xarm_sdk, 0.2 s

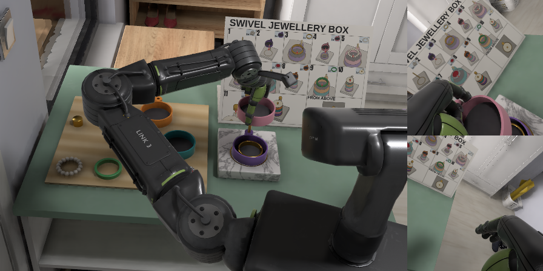R 382 -142 321, 0 0 -100, 100 0 0, 96, tips 15 -12 123, 21 106 124, 4 106 125, -13 107 122, -28 104 102. L 521 235 183, 2 -1 -100, -99 15 -2, 60, tips 16 4 125, 16 -97 126, 7 -45 63, -10 -43 56, -22 -42 51. Base. Camera -504 105 951, 74 19 -65, 30 -95 7
right.set_servo_cartesian([381.5, -142.0, 321.1, -179.9, 0.0, 90.0])
right.set_gripper_position(850)
right.move_thumb(15.0, -12.0, 123.1)
right.move_index(21.1, 105.7, 124.2)
right.move_middle(3.9, 106.3, 125.3)
right.move_ring(-12.5, 106.7, 121.6)
right.move_little(-28.1, 104.4, 102.2)
left.set_servo_cartesian([520.9, 235.0, 183.2, -178.8, -0.1, -98.8])
left.set_gripper_position(528)
left.move_thumb(16.0, 3.9, 124.7)
left.move_index(15.9, -96.5, 125.7)
left.move_middle(6.5, -44.9, 62.5)
left.move_ring(-10.5, -42.9, 56.1)
left.move_little(-22.0, -41.9, 50.7)
base.move(0.0, 0.0, 0.0)

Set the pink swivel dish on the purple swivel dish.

right.set_servo_cartesian([381.6, -141.8, 321.1, -180.0, 0.1, 90.0])
left.set_servo_cartesian([521.0, 235.0, 176.0, -178.8, -0.1, -98.8])
left.set_gripper_position(395)
left.move_thumb(18.1, -37.3, 123.7)
left.move_index(18.1, -55.6, 123.5)
left.move_middle(6.5, -45.0, 62.5)
left.move_ring(-10.7, -43.2, 56.0)
left.move_little(-21.6, -41.9, 50.7)
base.move(0.1, 0.0, 0.0)
